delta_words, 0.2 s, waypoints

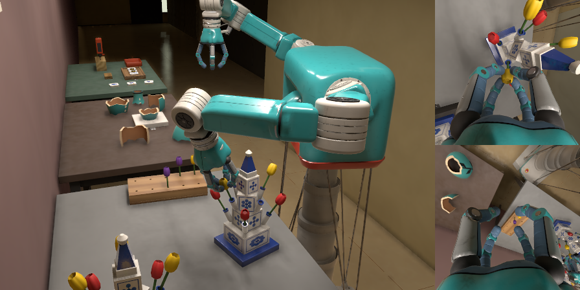R -20 308 1408, 0 100 1, 4 1 -100, 39, tips 0 -26 123, 26 0 123, 0 27 123, -26 0 123. L 13 460 837, 30 92 26, 42 -37 83, 17, tips 0 15 123, 15 0 123, 0 -16 123, -16 0 123. Base. Camera 679, 0 40 92, 100 0 0

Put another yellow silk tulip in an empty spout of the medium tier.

R open 1t500500500i500500500m500500500r500500500 L right 0 open 3t500502500i502500500m500498500r498500500
